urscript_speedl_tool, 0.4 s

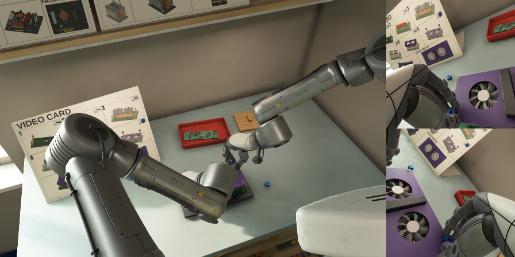R 121 830 639, 0 100 0, -79 0 61, 8, tips 17 41 133, 26 65 135, 6 63 134, -11 45 61. L -28 830 508, 0 100 0, 79 0 -62, 8, tips 17 -40 132, 25 -63 134, 6 -65 135, -11 -45 62. Base. Camera 1734, -2 72 70, 100 3 0

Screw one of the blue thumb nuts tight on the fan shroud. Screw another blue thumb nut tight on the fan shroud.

speedl(in_tool([0.003, 0.001, 0.001, 0.00, 0.00, 1.60]), a=5) # right
rq_move(255) # right
set_thumb([-0.003, -0.010, 0.003]) # right
set_index([0.002, 0.003, 0.002]) # right
set_middle([0.001, 0.002, 0.002]) # right
set_ring([0.000, 0.002, -0.002]) # right
speedl(in_tool([0.000, -0.002, 0.000, -0.01, 0.01, 1.57]), a=5) # left
rq_move(255) # left
set_thumb([0.001, -0.009, -0.002]) # left
set_index([-0.001, 0.003, -0.001]) # left
set_middle([-0.001, 0.006, -0.001]) # left
set_ring([0.000, -0.004, -0.002]) # left
set_base([0.000, 0.000, 0.000])
